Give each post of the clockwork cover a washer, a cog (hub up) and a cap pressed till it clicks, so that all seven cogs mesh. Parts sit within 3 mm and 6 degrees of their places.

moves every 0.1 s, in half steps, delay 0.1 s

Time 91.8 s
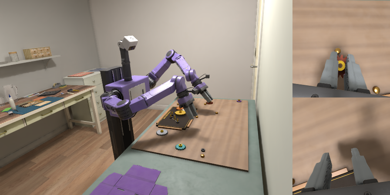C518 R556619497532591475438500421038e461592490 L594616550549576457434500425017e550547651

R497500363503500503500e489506493 L353502496501492502500
R498502365501502504500e500506500 L355502497500492500500e425448471
R498500365501502504500e509500505 L355502497500492500500
R497506366501500504500e519502510 L353504496e432468470
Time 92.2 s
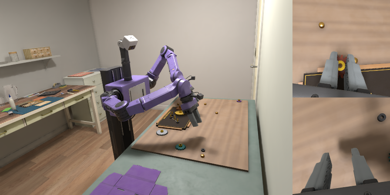C518 R556619475530593477438500421038e459593488 L570616550551576459437500422017e539537648

R498508368503500503500 L355504497501494502500e459482472
R499524372 L355510497501494502500e474492465
R501542381501500502500 L360514496501492502500e483498457
R499556410 L384526497e481500454
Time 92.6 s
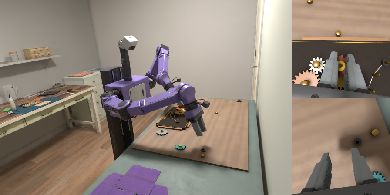C518 R555621453528594479438501421038e463593491 L547617549552576461440500420017e530533643

R500558443 L415530497e479500455
R501542473 L450526499e483500470
L476516499e492500484
Le496502493
